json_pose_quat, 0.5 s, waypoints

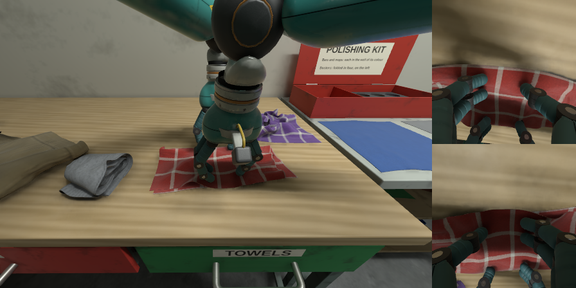R 427 -19 843, 16 6 -99, -12 99 4, 44, tips 0 -31 146, 12 30 147, -12 30 147. L 517 -7 845, -17 2 -98, 10 -99 -4, 44, tips 0 31 145, 12 -30 146, -12 -30 146. Base. Head 0 33. Camera 197 0 1056, 84 0 -54, 0 -100 0
{"right": {"position": [0.427, -0.019, 0.843], "rotation": [0.081, -0.057, 0.995, 0.023], "gripper": 0.044, "thumb": [0.000, -0.031, 0.146], "index": [0.012, 0.030, 0.147], "middle": [-0.012, 0.030, 0.147]}, "left": {"position": [0.517, -0.007, 0.845], "rotation": [0.015, -0.995, -0.052, 0.085], "gripper": 0.044, "thumb": [0.000, 0.031, 0.145], "index": [0.012, -0.030, 0.146], "middle": [-0.012, -0.030, 0.146]}, "base": [0.000, 0.000, 0.000], "head": [0.000, 0.576]}

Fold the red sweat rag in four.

{"right": {"position": [0.428, -0.018, 0.838]}, "left": {"position": [0.516, -0.006, 0.839]}}
